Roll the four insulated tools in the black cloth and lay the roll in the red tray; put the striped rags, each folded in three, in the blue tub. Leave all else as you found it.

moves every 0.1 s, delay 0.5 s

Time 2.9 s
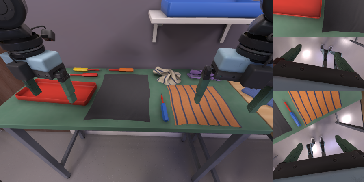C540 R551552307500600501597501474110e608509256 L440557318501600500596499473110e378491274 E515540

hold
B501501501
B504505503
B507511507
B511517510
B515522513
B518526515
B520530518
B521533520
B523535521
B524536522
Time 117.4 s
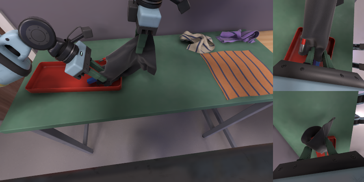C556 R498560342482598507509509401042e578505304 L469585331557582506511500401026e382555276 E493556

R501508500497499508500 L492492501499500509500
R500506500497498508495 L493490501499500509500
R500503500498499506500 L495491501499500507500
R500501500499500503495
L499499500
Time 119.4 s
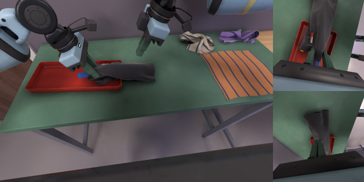C556 R499567342461592500511504401002e588516305 L463581331537593504511500401026e385547281 E493556

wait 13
R503501501500499502500
R507503503499499504500
R513505505498498507500
R516507507497497509500
R518508507496497510500
R519508508497497511500
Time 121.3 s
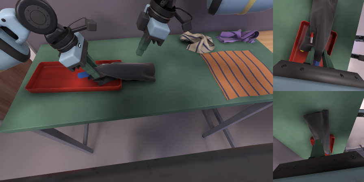C556 R499567342461592500511504401000e588516305 L463581331537593505511500401026e385547281 E493556

R519508508497497511500
R519508508497497511500
R518509507496497511500
R518511507496497511500
R515514506497498511500
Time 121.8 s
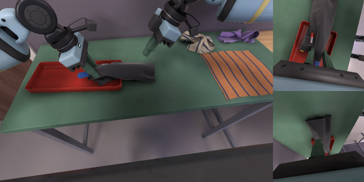C556 R506570344449586494515502401000e597523303 L463581331537593505511500401026e385547281 E493556

R512518505498499510500
R509520504498499509500
R506521503498500509500
R502522502498500508500e500515499
R498520502498500506500e497513500
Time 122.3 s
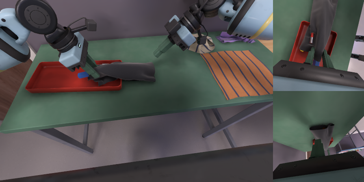C556 R517575349433573486520500402000e606535299 L463581331537593505511500401026e385547281 E493556

R494513500499500504500
R492507499
R493502499
R494501499
R494500499
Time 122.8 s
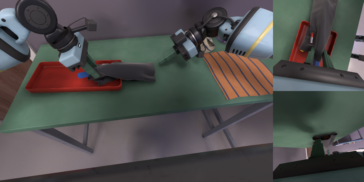C556 R521586350422560483521500402000e608546297 L463581331537593505511500401026e385547281 E493556

R492500498
R490500498
R489500498
R490500498
R491500498
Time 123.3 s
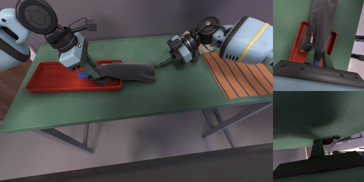C556 R518590350420557483521500402000e606549298 L463581331537593505511500401026e385547281 E493556

R493500499
R495500500
hold
hold
hold
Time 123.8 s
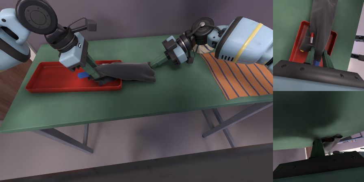C556 R512590349420557482521500402000e604549299 L463581331537593504511500401026e385547281 E493556

hold
hold
hold
hold
hold
